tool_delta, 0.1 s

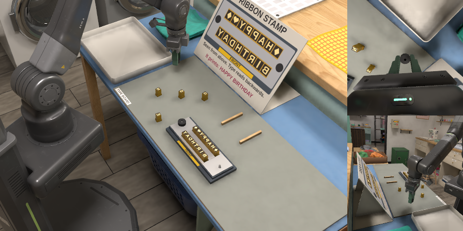R 1 1003 1256, 0 100 0, 24 0 97, 27. Base. Camera 1072, -1 72 69, 100 1 0

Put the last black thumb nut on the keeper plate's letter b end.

R483469492500500479473 B500500500
